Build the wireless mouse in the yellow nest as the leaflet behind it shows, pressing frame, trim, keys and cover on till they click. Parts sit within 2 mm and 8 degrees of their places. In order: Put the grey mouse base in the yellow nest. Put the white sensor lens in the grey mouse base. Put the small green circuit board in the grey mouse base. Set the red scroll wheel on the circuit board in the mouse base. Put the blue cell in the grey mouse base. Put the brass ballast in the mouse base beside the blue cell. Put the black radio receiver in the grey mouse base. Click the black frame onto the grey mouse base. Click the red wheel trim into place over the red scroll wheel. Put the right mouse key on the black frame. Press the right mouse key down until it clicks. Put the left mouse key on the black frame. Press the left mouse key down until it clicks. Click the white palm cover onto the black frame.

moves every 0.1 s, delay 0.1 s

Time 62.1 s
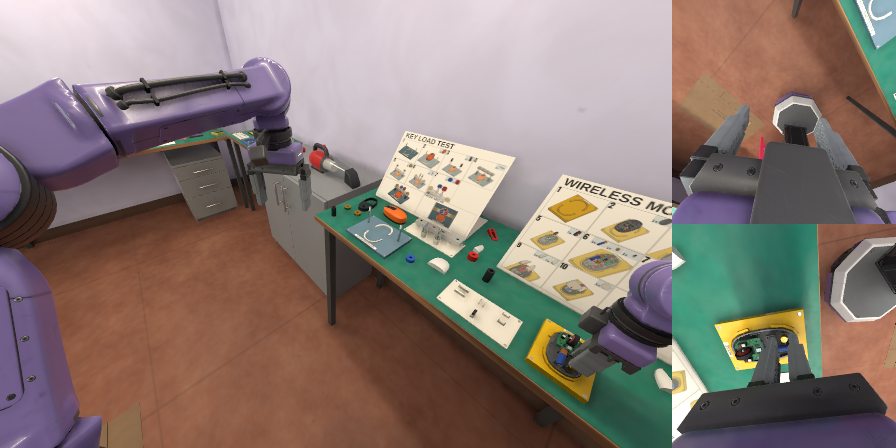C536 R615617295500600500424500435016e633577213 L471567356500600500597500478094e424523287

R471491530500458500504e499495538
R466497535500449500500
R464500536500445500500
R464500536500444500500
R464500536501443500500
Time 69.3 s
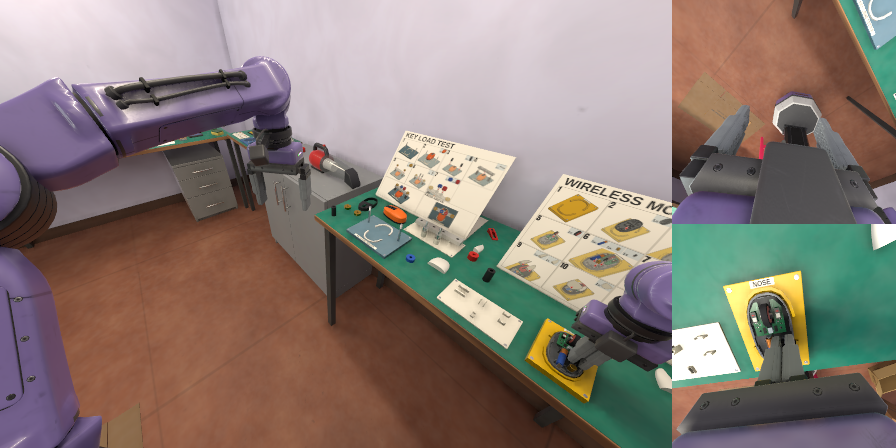C536 R620622297500600500564500423006e633579215 L471567356500600500597500478094e424523287

hold
hold
hold
hold
R500499500
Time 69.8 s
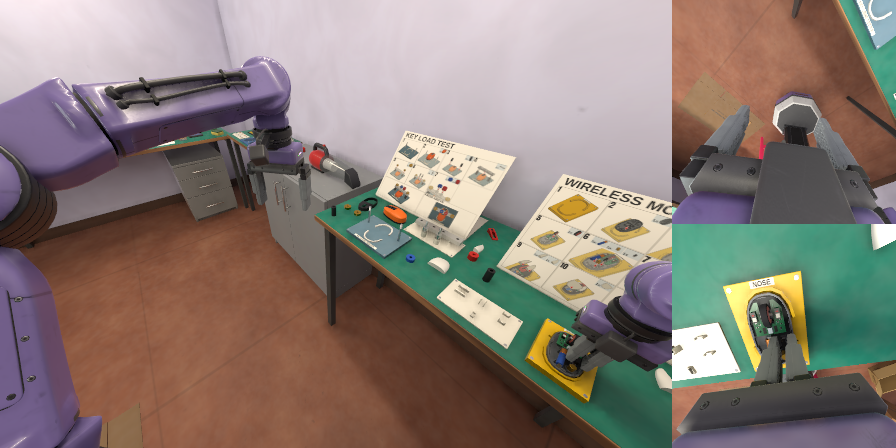C536 R620622297500600500564500423012e633579215 L471567356500600500597500478094e424523287

R500493500
R500486500
R499476500
R499470500
R500471500
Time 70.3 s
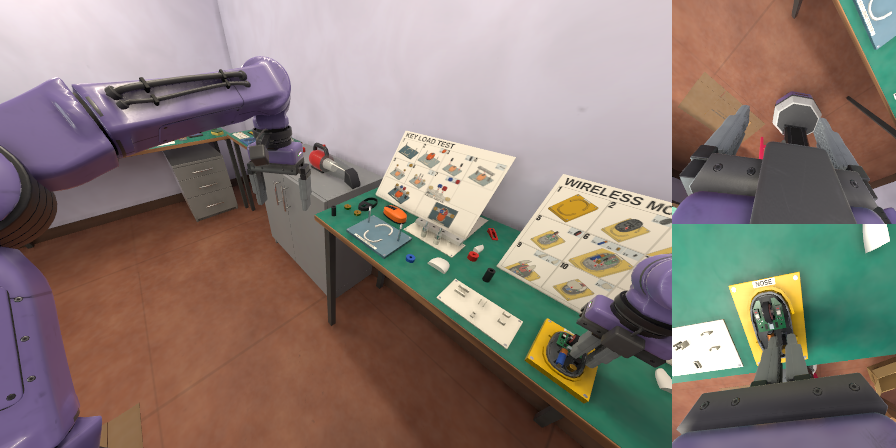C536 R620617297500600500564500423012e633578216 L471567356500600500597500478094e424523287

R500478500
R500487500
R500493500
hold
hold
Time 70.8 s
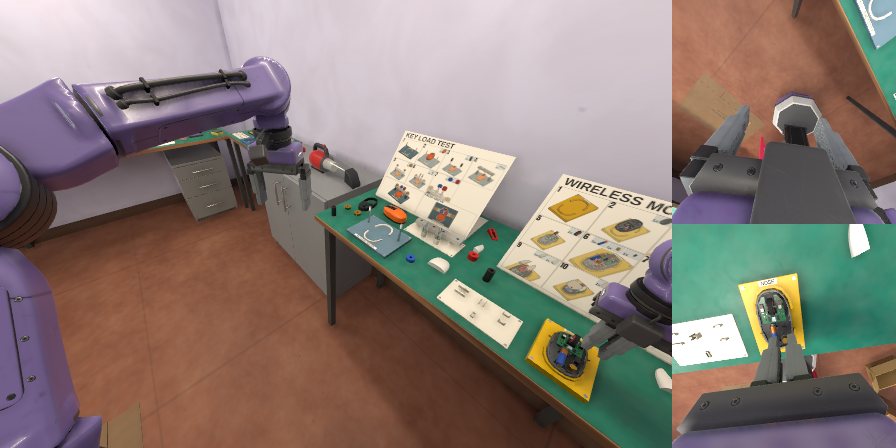C536 R620610298500600500564500423012e633577217 L471567356500600500597500478094e424523287

hold
hold
B502500495
B507500486
B512500474
R502501501 L502501502 B516499464
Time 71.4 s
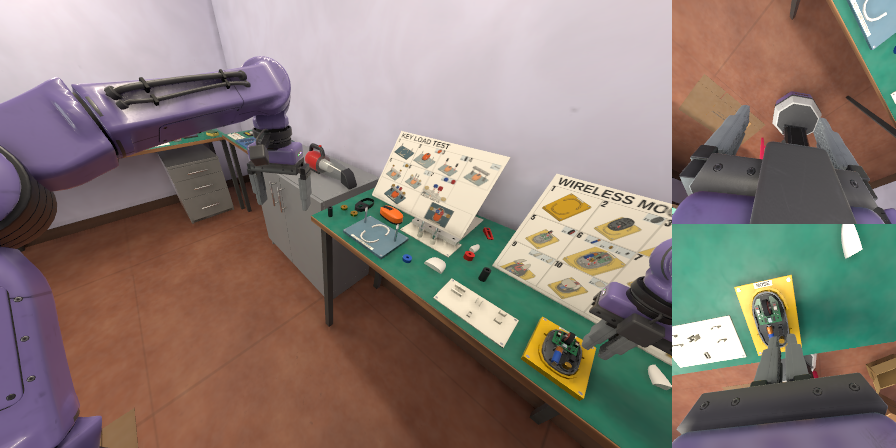C536 R620609298500600501564500423012e634577219 L471567356501600500597499478094e423523286

R502501500 B520499454
L502500500 B524499446
B528498439
B531498432
R501501500 L502500501 B533498427
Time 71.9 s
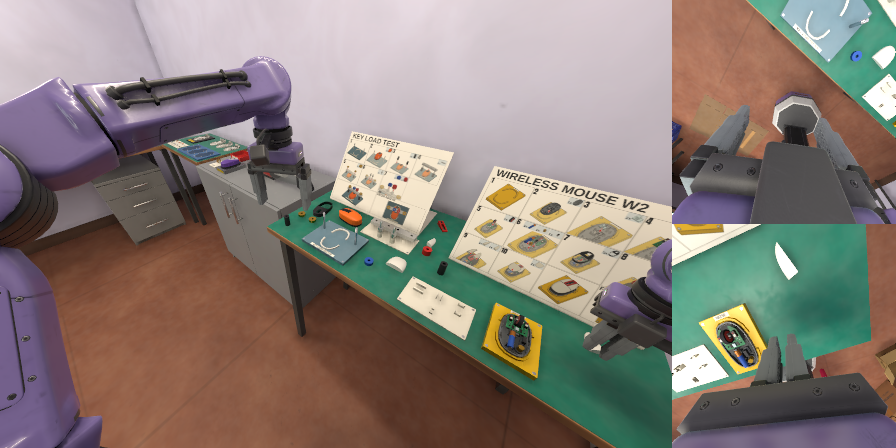C536 R620609297500600500564500423012e633577220 L471567356501600500597499478094e422523284

B535498424
R501500499 B537497419
B537497417
R501500499 B537497418
B536497421
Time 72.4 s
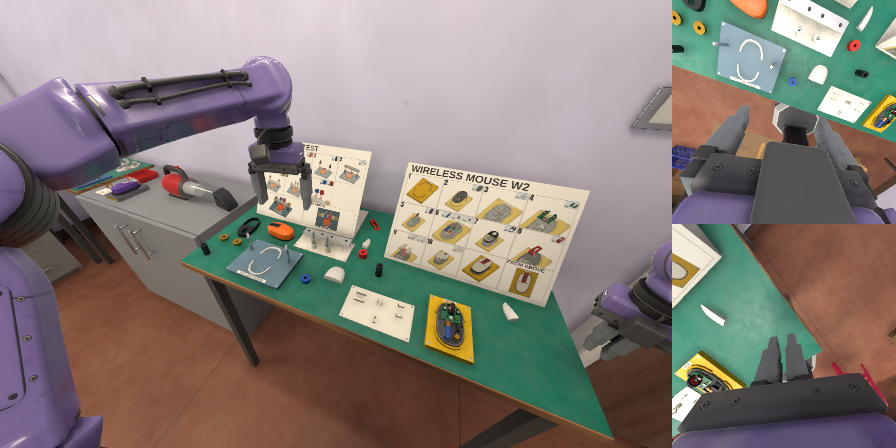C537 R620610297500600500564500423012e633577219 L471567356500600500597500478094e422523283

B535497423
B533497427
R500500500 B531498434
B527498441
B524498447
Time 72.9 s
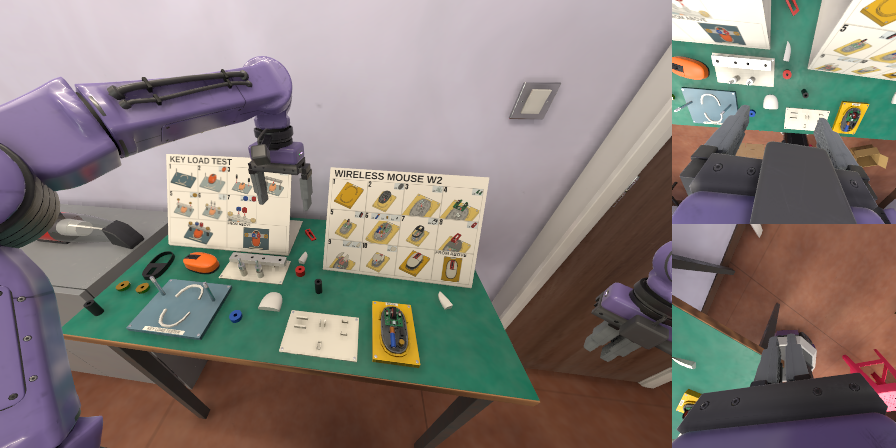C537 R620610297500600500564500423012e633577218 L471567356500600500597500478094e422523284

B520499455
R499499500 L499499498 B516499466
B511499475
B506499484
R498499500 L497499499
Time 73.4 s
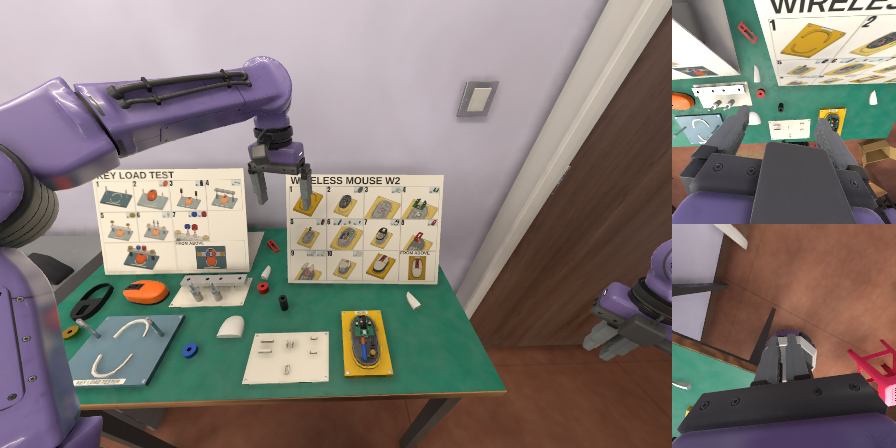C537 R620610297500600500564500423012e633577217 L471567356500600500597500478094e423523286

L498499499
hold
hold
hold
Le503497497 B500500500
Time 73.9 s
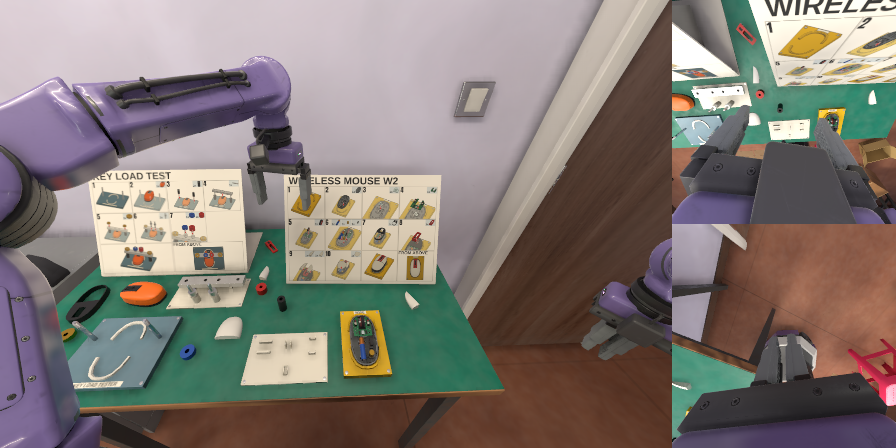C537 R620609297500600500564500423012e633577217 L471567356500600500597500478094e424523287

Le512490491
Le522484485
Le530482481
Le535483480
Le538485480
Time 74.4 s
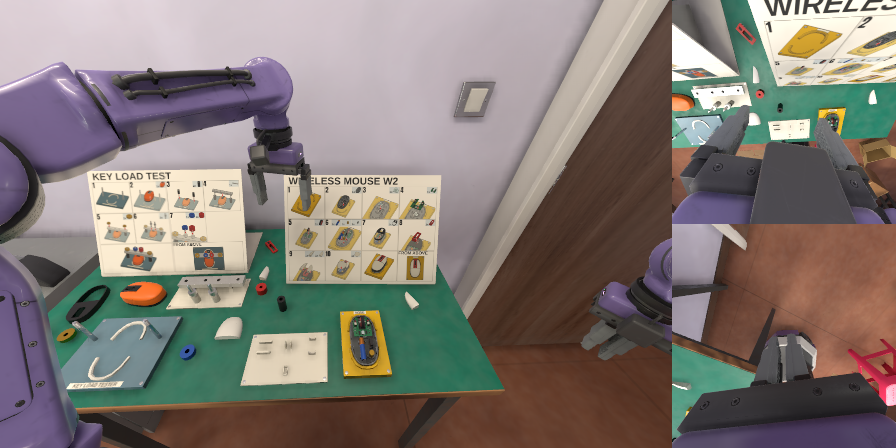C536 R620610297500600500564500423012e633577217 L471567356500600500597500478094e429519283

Le541488481
Le542491483
L498500499500500500479e539495485
L491502497e524495487
L480506494500499500500
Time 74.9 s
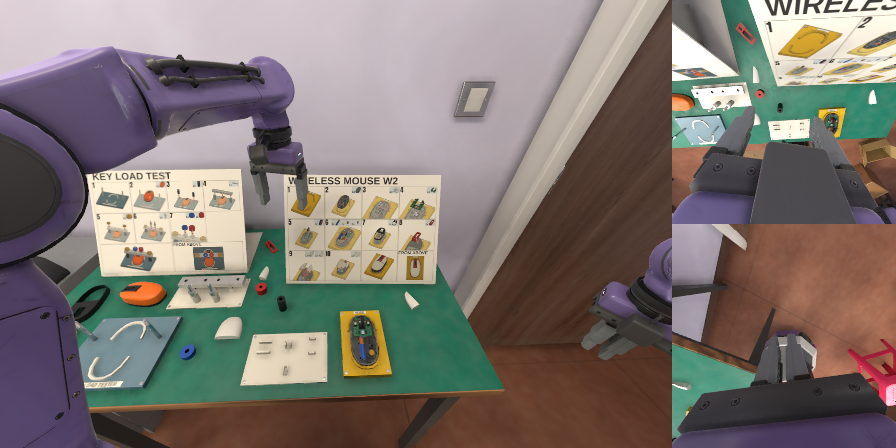C536 R620609297500600500564500423012e633577218 L470567356500600500597500478073e445514276

L460512488500498500500
L444517483500496500500
L436520480500495500500e482491475
L437520479500494500500e509494477
L436520479500493500500e527497481
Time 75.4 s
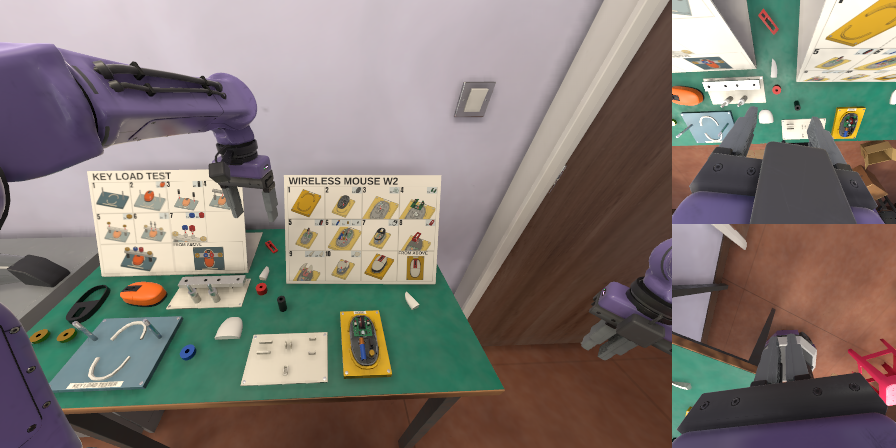C536 R620609297500600500564500423012e633577218 L452573351501600500598499482073e443511269

L431521478500492501500e528499487
L425522477500492501500e517500495
L420524475500492501500e509501502
L418526474500491500500e505503510
L418526474500491501500e505507520
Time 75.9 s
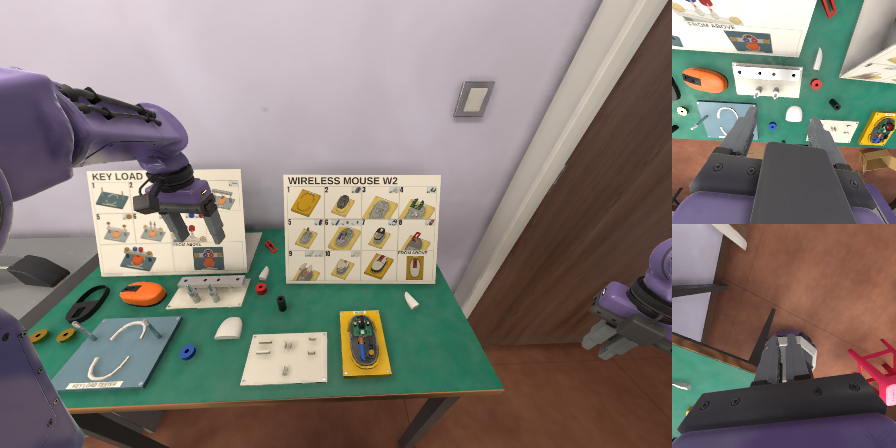C536 R620609298500600500564500423012e633577218 L423582341501600500600499492073e450510264

L419526474500491501500e501509528
L419525475500491501500e494511533
L418525475500491501500e484512535
L417526475499491501500e470512531
L417526474499491502500e458511526
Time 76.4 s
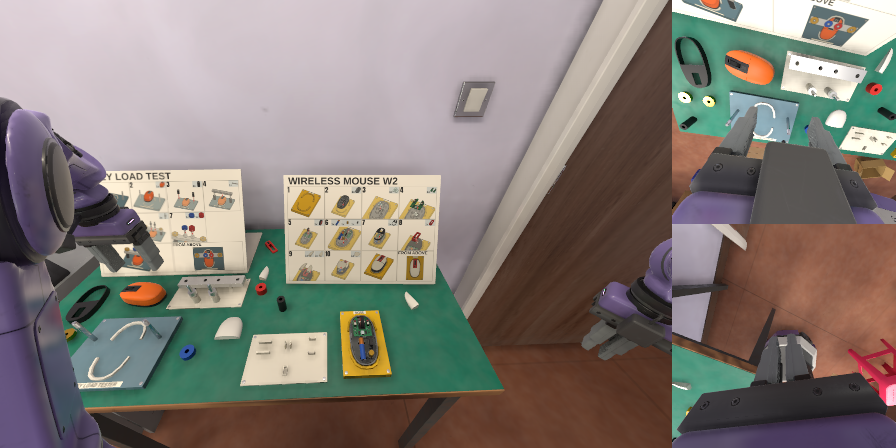C536 R620610297500600500564500423012e633577217 L389592331501600501600499505073e448513273

L418527474499491501500e449512520
L418526474500492501500e444515517
L418527475500493501500e440519514
L424527483500494501500
L436527498
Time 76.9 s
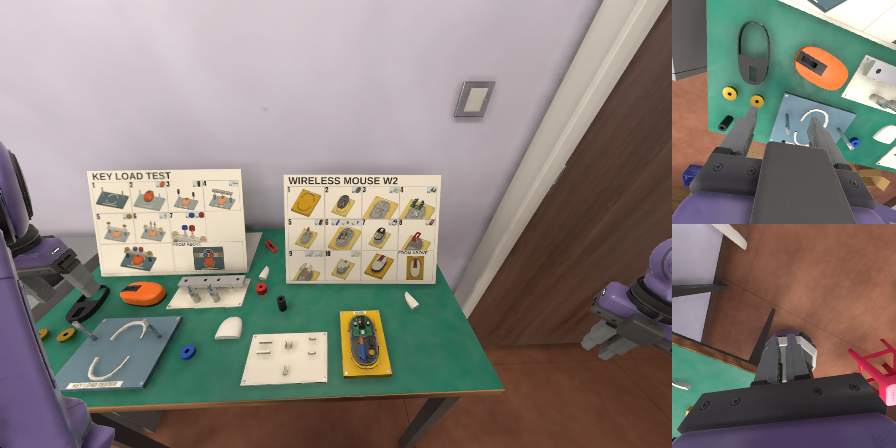C536 R620609297500600500564500423012e633577218 L356603321501600500599499517073e428518282

L454526518
L472524537
L487522544
L495520535
L499517522
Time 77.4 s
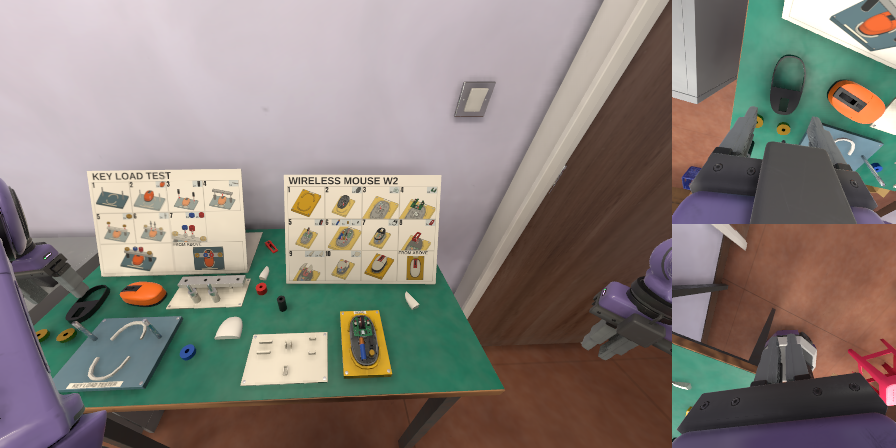C537 R620609297500600500564500423012e633577217 L341613330501600500598499519073e410530288

L500512510
L500507504
hold
L501502501
hold
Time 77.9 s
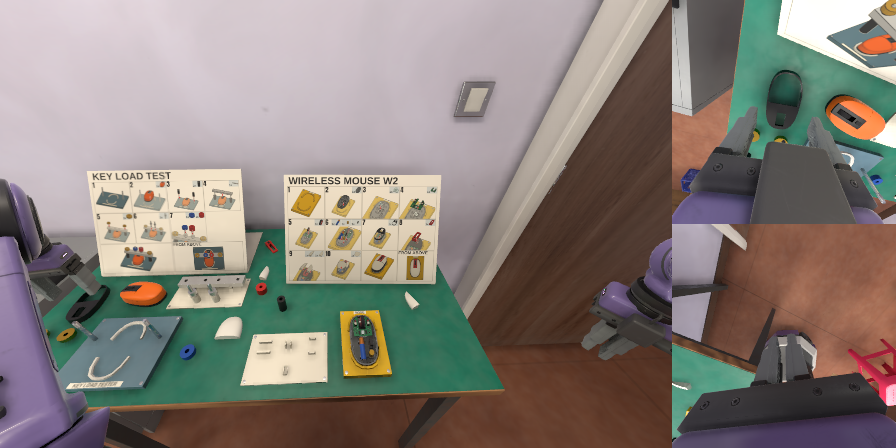C537 R620609297500600500564500423012e633577217 L341617333500600500598500519073e408534291

hold
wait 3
L499507500
L498515500
L498524500499500500500
L498529500
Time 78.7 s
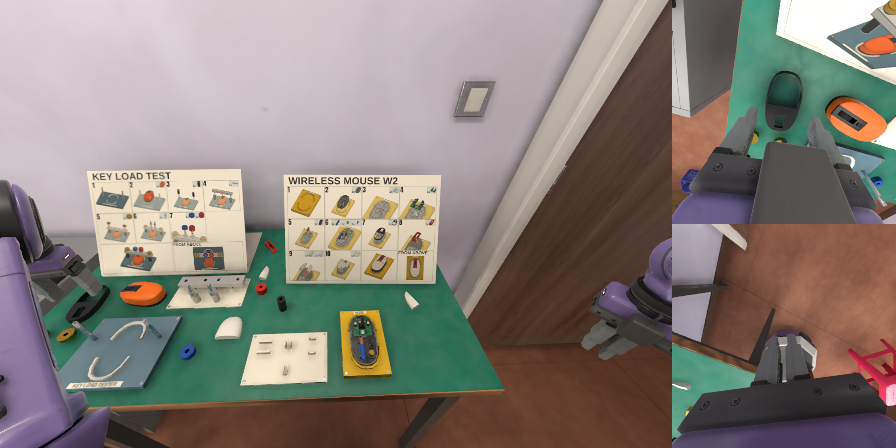C536 R620609297500600500564500423012e633577218 L341619334500600500598500519073e408535292

L499526500
L499520500
L499511500
L500505500
hold
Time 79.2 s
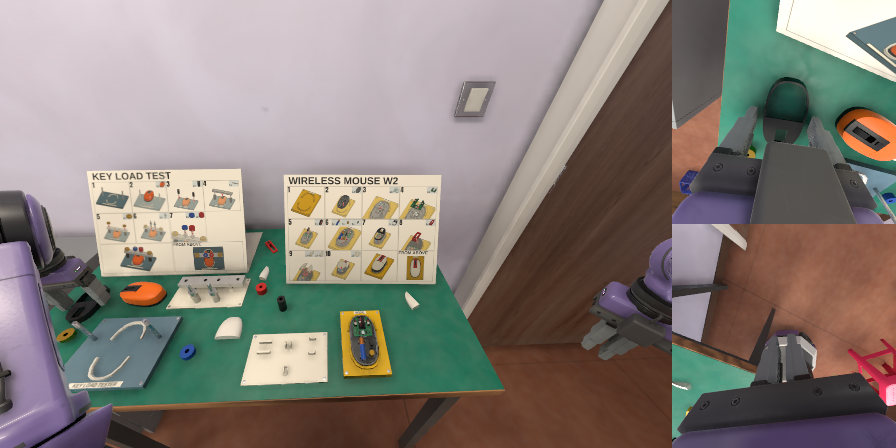C537 R620609297500600500564500423012e633577217 L340628333500600499598500519073e406539294

L500500500500500501474
L500500500
hold
hold
hold
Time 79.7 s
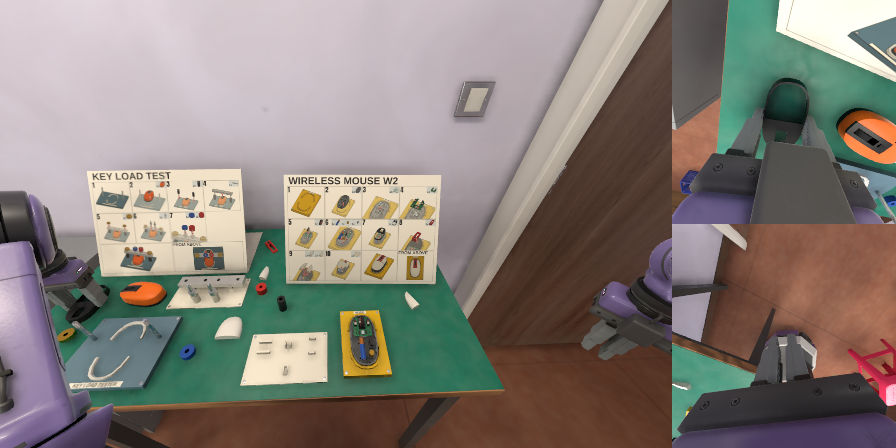C536 R620609297500600500564500423012e633577218 L340628334499600499598501519056e406539294

hold
L500492500e503498500
L501482500e505494498
L502464501e508487494
L506450503500501500500e512481491
L521444510500506500500e521476491
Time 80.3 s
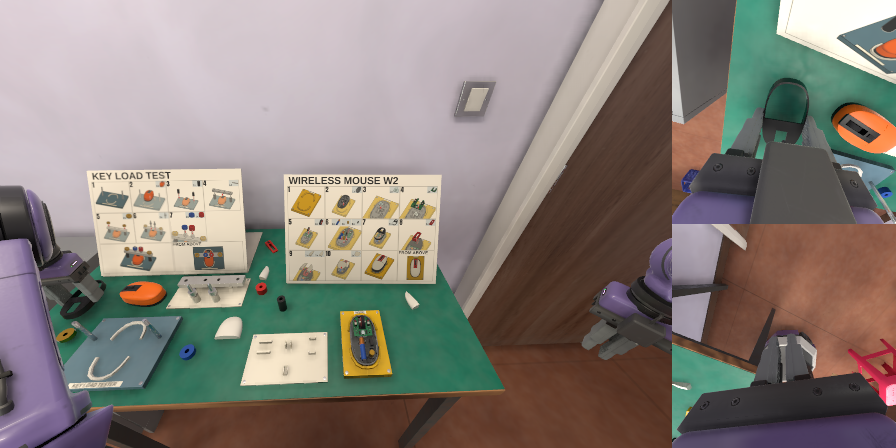C537 R620609297500600500564500423012e633577217 L341621334499600500598501519056e408537293

L538445519500513499500e530474492
L555450527500523499500
L564454532500533499500
L568457534499541500500
L569459533499545500500
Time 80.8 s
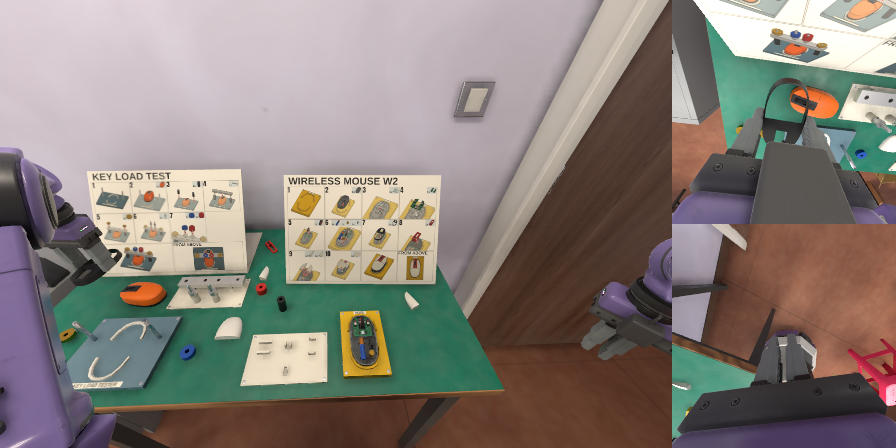C537 R620610297500600500564500423012e633577217 L358600343499600500600501492056e419527290

L570469530499545500500
L572480526500545499500
L578491519500545499500e532487488
L583498512500546499500e535487485
L587504508500547499500e535488483
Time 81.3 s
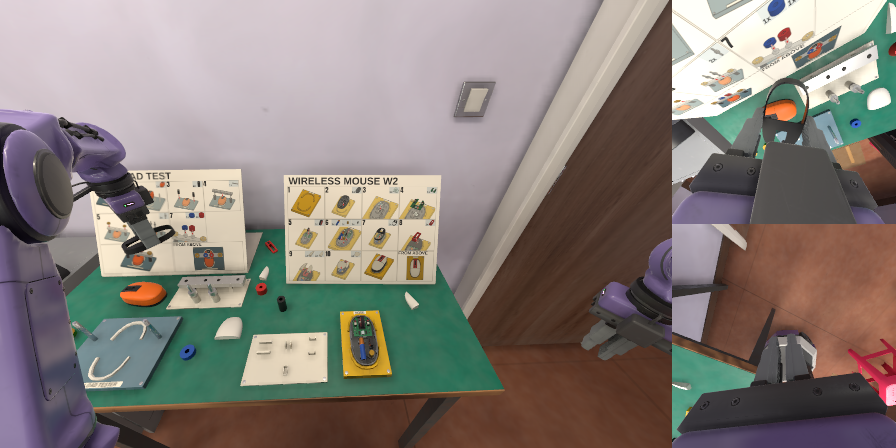C537 R620610297500600500564500423012e633577217 L388590354499600500575501434056e432520285

L588509505499548499500e531489483
L588512500499548499500e528490482
L587515495499548499500e526491481
L586516487500548499500
L585516480500548499500
